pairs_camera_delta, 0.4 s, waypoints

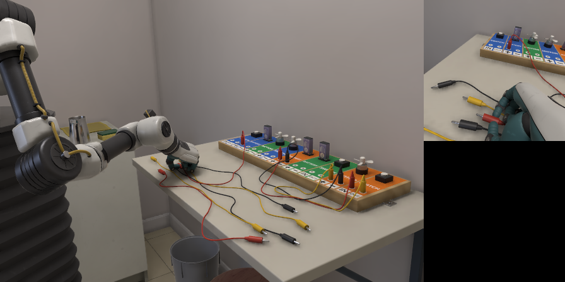R -96 88 1178, -17 73 66, 90 -17 41, 0, tips 18 35 106, 19 56 108, 7 44 69, -10 41 61, -21 39 55. Base. Camera 1261, -5 -96 -28

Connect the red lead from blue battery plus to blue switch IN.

position x=+5 y=-23 z=-3 rotation rx=-5.4 ry=-0.4 rz=-6.5 grip=+1 thumb thumb_x=+0 thumb_y=+7 thumb_z=-3 index index_x=+1 index_y=-7 index_z=-3 middle middle_x=+0 middle_y=+0 middle_z=-5 ring ring_x=+0 ring_y=+1 ring_z=-3 little little_x=+0 little_y=+1 little_z=-3 | base forward=+0 left=+0 turn_left=+0.0
